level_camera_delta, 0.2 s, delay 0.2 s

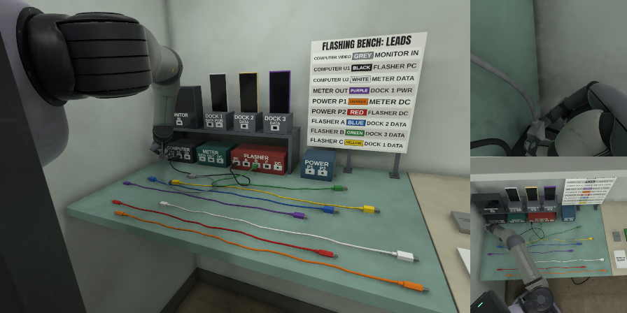R -292 329 1000, 29 76 58, -91 4 41, 8, tips 14 24 104, 13 52 105, 6 38 52, -8 37 46. Base. Camera 362, -2 33 95, 100 5 0

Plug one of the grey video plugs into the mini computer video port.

R503499506500500500492t500514495i502486495m500500500r500500500 B500500500
